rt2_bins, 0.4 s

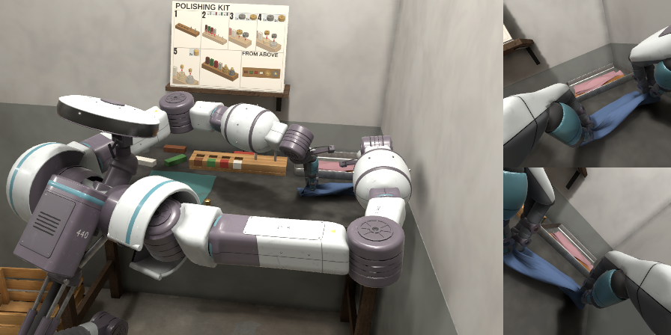R 830 -482 875, 31 -8 -95, 86 45 24, 0, tips 22 54 154, 31 70 156, 6 59 154. L 742 -322 865, 19 -14 -97, -89 -43 -11, 0, tips 20 -46 154, 30 -64 155, 6 -66 153. Base. Camera -586 -866 1582, 78 46 -43, 52 -85 3

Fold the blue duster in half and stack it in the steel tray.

0 133 130 149 128 128 128 254 128 128 128 128 128 128 128 128 128 136 132 153 128 122 130 255 128 128 128 128 128 128 128 128 128 128 128 128
